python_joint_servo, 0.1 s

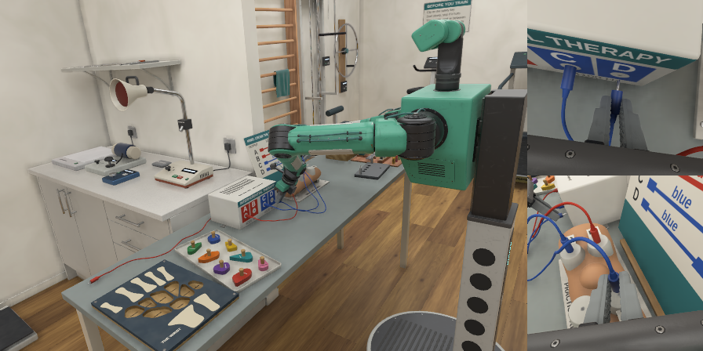R joints 68 37 -78 48 -39 62 -90, 791 -254 147, 23 84 -49, 97 -25 1, 11. L joints 89 21 -121 86 55 -51 87, 708 94 62, 50 -1 -87, -1 -100 0, 11. Torso joints 714. Base. Camera -245 1338 747, 60 -72 -34, -79 -61 -8
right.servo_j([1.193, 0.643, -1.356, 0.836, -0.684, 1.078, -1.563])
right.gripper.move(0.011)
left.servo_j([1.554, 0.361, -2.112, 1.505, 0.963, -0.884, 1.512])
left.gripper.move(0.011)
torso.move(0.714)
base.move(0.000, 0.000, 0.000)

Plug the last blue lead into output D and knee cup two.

right.servo_j([1.186, 0.635, -1.353, 0.822, -0.683, 1.080, -1.573])
right.gripper.move(0.000)
left.servo_j([1.551, 0.357, -2.109, 1.488, 0.971, -0.878, 1.497])
left.gripper.move(0.000)
